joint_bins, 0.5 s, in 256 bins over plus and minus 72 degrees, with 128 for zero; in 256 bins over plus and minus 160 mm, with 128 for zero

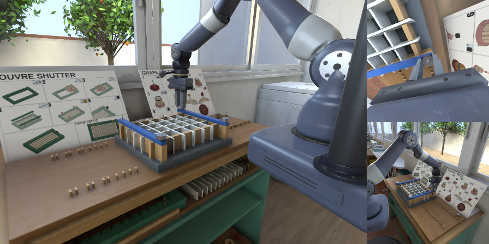R joints -19 54 66 0 59 -86, 585 176 123, 0 -1 -100, 97 25 0, 27. Torso joints 513. Base. Camera -229 542 317, 87 -40 -29, -42 -91 2

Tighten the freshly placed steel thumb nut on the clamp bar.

128 129 127 129 129 229 0 128 128 128 128
